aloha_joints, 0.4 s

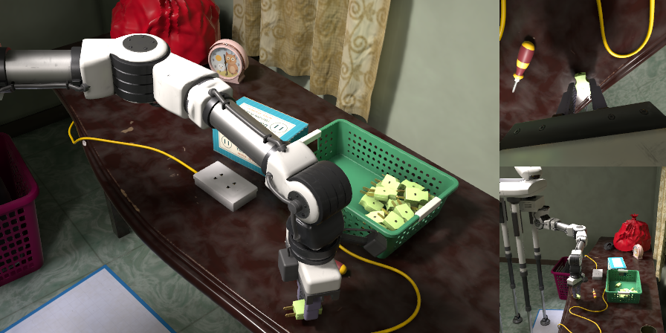R joints 21 86 95 67 -88 -84 118, 607 -520 39, 1 0 -100, -46 -89 0, 25. Torso joints 597. Camera 232 -852 697, 49 61 -62, 78 -62 0
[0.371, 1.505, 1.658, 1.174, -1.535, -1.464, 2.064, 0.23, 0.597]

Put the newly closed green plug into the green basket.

[0.366, 1.565, 1.627, 1.190, -1.579, -1.516, 2.059, 0.00, 0.599]
